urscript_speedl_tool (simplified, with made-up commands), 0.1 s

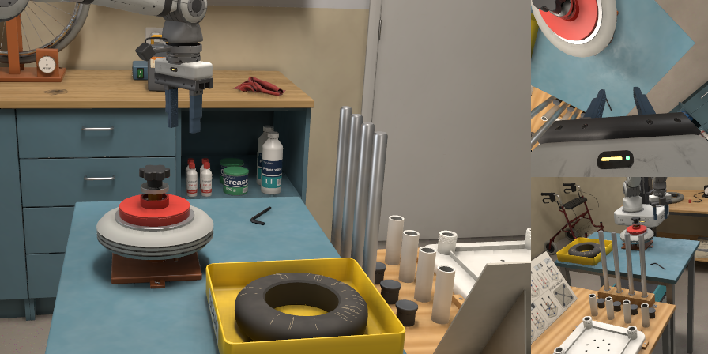R -145 322 1336, 1 100 0, -77 1 64, 50. Base. Camera 534, 1 30 95, 100 -4 0

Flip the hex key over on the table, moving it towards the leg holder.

halt
